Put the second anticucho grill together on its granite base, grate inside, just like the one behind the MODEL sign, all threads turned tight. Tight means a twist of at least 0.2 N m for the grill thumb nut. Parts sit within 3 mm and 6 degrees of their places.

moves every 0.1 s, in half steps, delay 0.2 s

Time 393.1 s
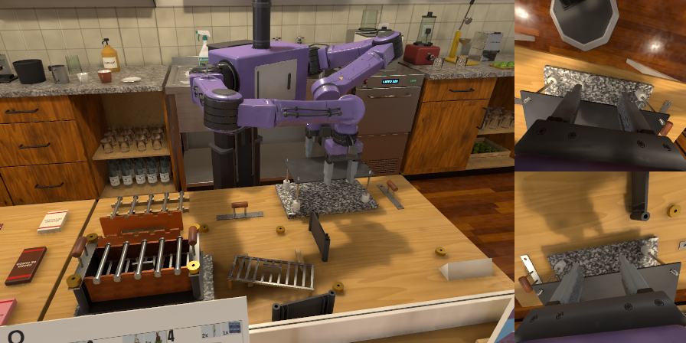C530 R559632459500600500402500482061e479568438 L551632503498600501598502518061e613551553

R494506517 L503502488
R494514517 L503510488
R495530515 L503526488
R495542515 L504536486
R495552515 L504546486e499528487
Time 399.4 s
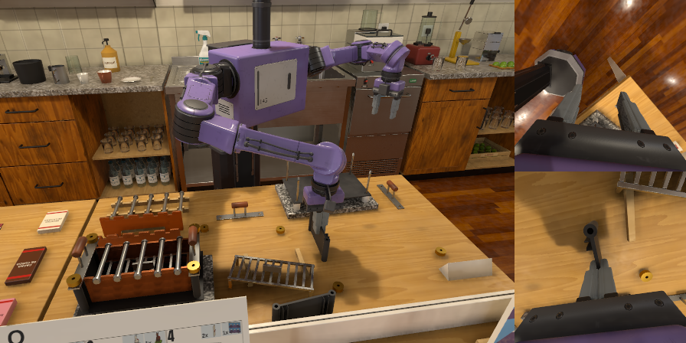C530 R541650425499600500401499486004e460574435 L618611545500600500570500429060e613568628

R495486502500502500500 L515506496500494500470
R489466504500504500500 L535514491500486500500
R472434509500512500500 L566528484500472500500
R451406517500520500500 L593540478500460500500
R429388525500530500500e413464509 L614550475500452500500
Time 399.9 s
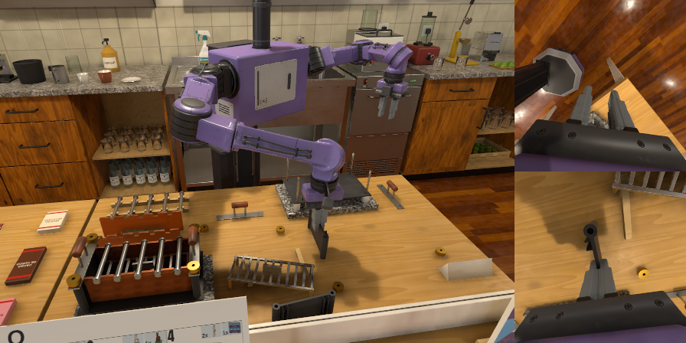C530 R539645426499600500401499489004e458572435 L623613544500600500576500435030e614567627

R414380529500534500500 L624552473500448500500
R409382531502536501500 L629554471499446497500
R414388529502536501500 L630554469499446497500
R432412524501530503500 L626554469499446497500e528500429
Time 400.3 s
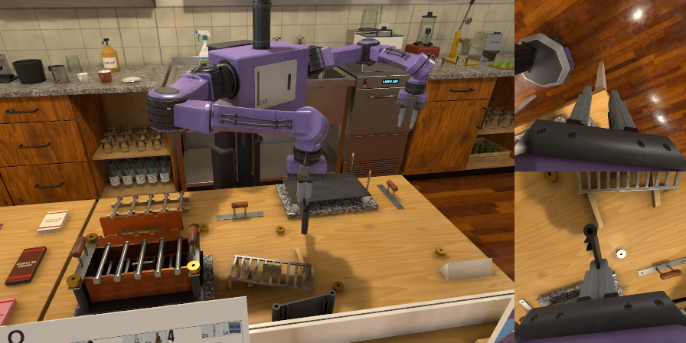C530 R527627430500600499400500505004e446567436 L641621540498600501590502457030e617566621

R451438517501520503500 L618550472499450497500e526504424
R474466510501510503500 L593542478499460497500
L568530485499472497500
R497494501 L537514490
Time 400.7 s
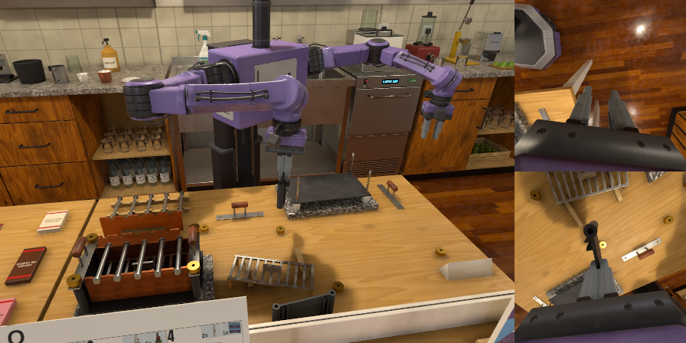C530 R515612434500600500403500522004e432562441 L665631534498600501599502490030e623564605

L515504496499494497500
L503500499499498497500
hold
hold
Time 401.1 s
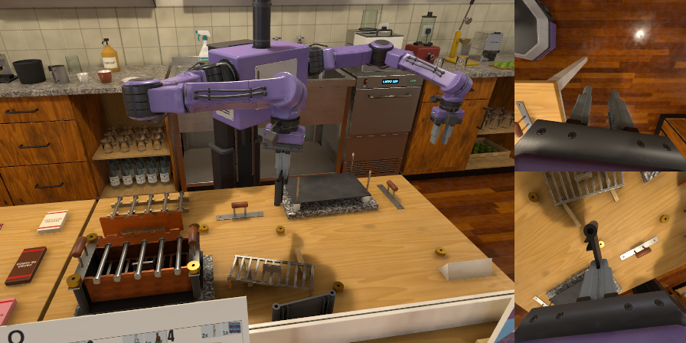C530 R515611434499600500403499523004e432562441 L669633533499600501600501497030e624565601

hold
B501500496
B501500489
B502500480
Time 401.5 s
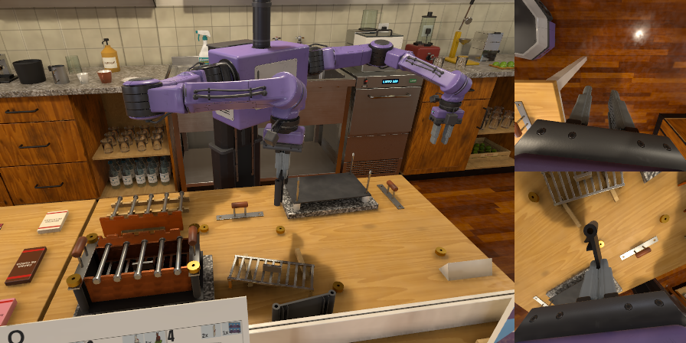C530 R515611434499600500403499523004e432562441 L669633533500600500600500497030e624565602

B504500472
L499498497 B505500465
R499500497 L500500496 B506500460
R498500499500502500500 B506500452
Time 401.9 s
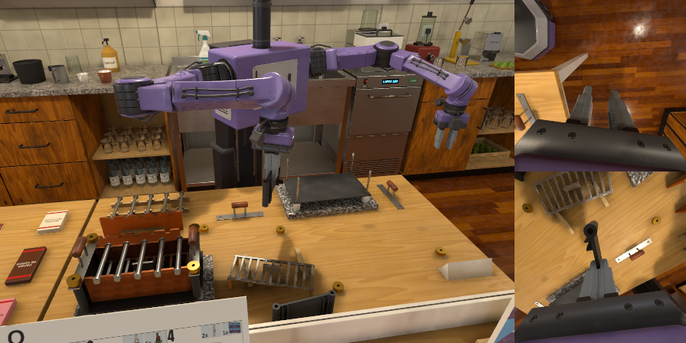C530 R505611431499600500405499531004e423562445 L667633517500600500599500488030e628565589

R497498501 B507500445
L498498499 B508500439
B509499433
L498500498 B509499429
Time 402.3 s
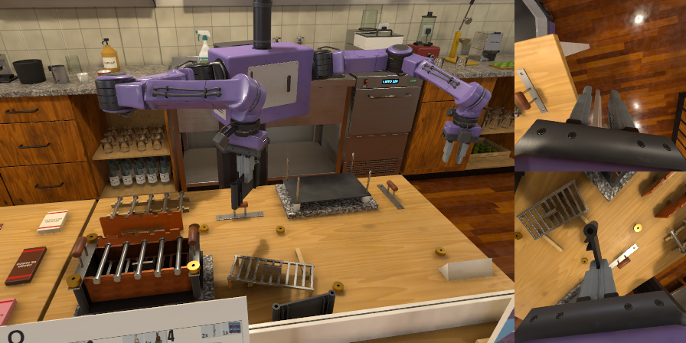C530 R486611429499600500411499546004e407562456 L660633487500600500596501472030e632565564

R498500500 B509499425
B510499422
R498498502 B510499419
L498498500 B510499418
